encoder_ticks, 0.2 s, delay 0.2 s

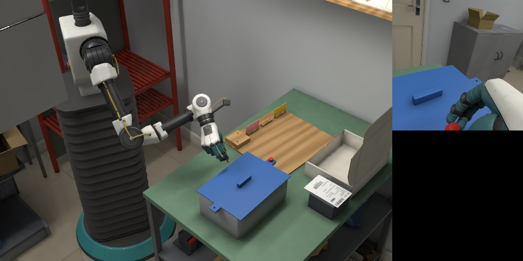R joints 4 38 101 -16 -103 117, 384 -572 1034, 33 -35 -88, -44 -88 19, 10, tips 15 33 124, 24 58 125, 6 58 125, -10 43 56, -22 42 51. Torso joints 449. Base. Camera -122 -1918 2321, 22 75 -63, 95 -32 -5
2096,2484,3202,1861,874,3376,10,15,33,124,24,58,125,6,58,125,-10,43,56,-22,42,51,449,0,0,2048

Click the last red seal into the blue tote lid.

2008,2724,3154,2176,861,3503,0,16,44,121,23,54,124,6,53,123,-10,43,56,-22,42,50,449,0,0,2048
